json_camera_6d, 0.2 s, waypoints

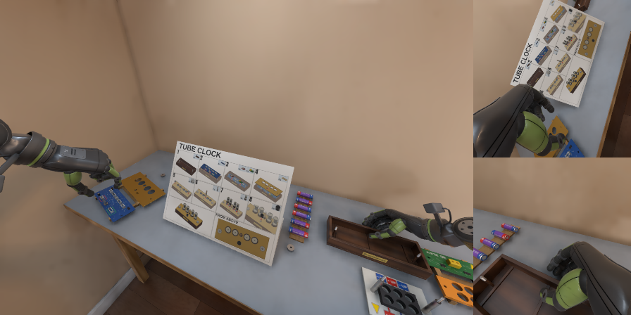R 454 244 579, -63 60 48, 24 -43 87, 30, tips 15 24 125, 20 69 125, 5 69 126, -13 73 122, -28 74 109. L -345 80 441, -15 71 68, -85 26 -46, 25, tips 15 -19 124, 15 -75 125, 6 -43 74, -10 -40 66, -21 -39 59. Base. Camera 1339, 0 -86 -52
{"right": {"position": [0.454, 0.244, 0.579], "rotation": [-0.733, -0.668, -0.128, 0.245, -0.434, 0.867], "gripper": 0.030, "thumb": [0.015, 0.024, 0.125], "index": [0.020, 0.069, 0.125], "middle": [0.005, 0.069, 0.126], "ring": [-0.013, 0.073, 0.122], "little": [-0.028, 0.074, 0.109]}, "left": {"position": [-0.345, 0.080, 0.441], "rotation": [0.504, 0.650, -0.569, -0.851, 0.261, -0.456], "gripper": 0.025, "thumb": [0.015, -0.019, 0.124], "index": [0.015, -0.075, 0.125], "middle": [0.006, -0.043, 0.074], "ring": [-0.010, -0.040, 0.066], "little": [-0.021, -0.039, 0.059]}, "base": [0.000, 0.000, 0.000]}

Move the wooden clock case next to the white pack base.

{"right": {"position": [0.467, 0.231, 0.570], "rotation": [-0.731, -0.670, -0.129, 0.245, -0.434, 0.867], "gripper": 0.031, "thumb": [0.015, 0.023, 0.124], "index": [0.020, 0.069, 0.125], "middle": [0.005, 0.068, 0.125], "ring": [-0.013, 0.072, 0.122], "little": [-0.028, 0.072, 0.109]}, "left": {"position": [-0.344, 0.080, 0.442], "rotation": [0.504, 0.649, -0.569, -0.851, 0.261, -0.456], "gripper": 0.025, "thumb": [0.015, -0.018, 0.124], "index": [0.015, -0.075, 0.125], "middle": [0.006, -0.043, 0.075], "ring": [-0.009, -0.040, 0.066], "little": [-0.021, -0.039, 0.060]}, "base": [0.000, 0.000, 0.000]}
